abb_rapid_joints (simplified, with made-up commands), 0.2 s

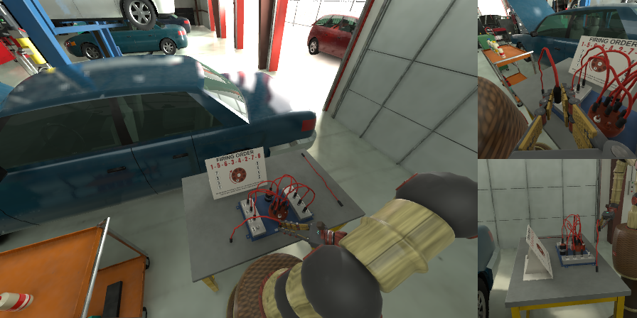R joints 80 2 55 115 52 71 8, 264 -134 244, 64 65 -40, 71 -70 -1, 17. Torso joints 384. Base. Camera 49 161 1010, 66 -22 -71, -32 -95 0
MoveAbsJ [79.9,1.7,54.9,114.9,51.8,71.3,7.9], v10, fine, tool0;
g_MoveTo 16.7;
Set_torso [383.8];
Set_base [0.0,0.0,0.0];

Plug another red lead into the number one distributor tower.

MoveAbsJ [85.0,5.4,57.5,112.0,57.7,70.8,5.4], v200, fine, tool0;
g_MoveTo 0.0;
Set_base [0.0,0.1,0.0];
